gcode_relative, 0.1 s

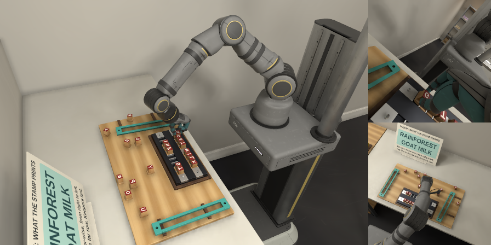R 407 -74 59, 6 -14 -99, -100 0 -6, 6, tips 13 26 104, 13 51 105, 6 38 53. Base. Camera 732 646 754, -34 -70 -63, -92 40 5

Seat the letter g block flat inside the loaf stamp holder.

G91 G1 X0.8 Y-1.7 Z-1.4 A1.9 B1.7 C0.0 S0.0
